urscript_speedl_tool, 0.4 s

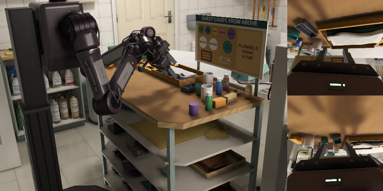R 109 411 1416, 54 76 35, -55 1 83, 62. L 141 392 1626, 62 77 15, -23 0 97, 52. Base. Camera 528, -1 34 94, 100 4 0

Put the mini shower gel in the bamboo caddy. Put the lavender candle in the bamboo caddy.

speedl(in_tool([0.001, -0.004, 0.000, 0.00, 0.00, 0.00]), a=5) # right
rq_move(111) # right
speedl(in_tool([-0.001, -0.004, 0.000, 0.00, 0.00, 0.00]), a=5) # left
rq_move(135) # left
set_base([-0.063, -0.266, 0.001])
